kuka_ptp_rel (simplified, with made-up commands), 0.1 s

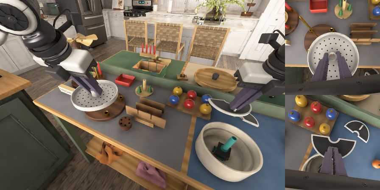R joints 81 65 -57 117 -97 107 60, 445 -323 154, 27 -6 -96, -20 -98 0, 5. L joints 93 46 -66 115 85 -98 -131, 479 166 194, 39 -12 -91, -31 -95 0, 24. Torso joints 326. Base. Head 0 40. Camera 155 0 444, 77 0 -64, 0 -100 0

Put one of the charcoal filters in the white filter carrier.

R: PTP_REL {A1 -0.05, A2 0.07, A3 0.00, A4 -0.06, A5 -0.01, A6 -0.08, A7 -0.10}
R: GRIP(0.0)
L: PTP_REL {A1 0.02, A2 -0.11, A3 -0.04, A4 -0.07, A5 -0.03, A6 -0.03, A7 0.03}
L: GRIP(0.0)
SET_base({forward -2.5, left 0.0, turn_left -3.41})
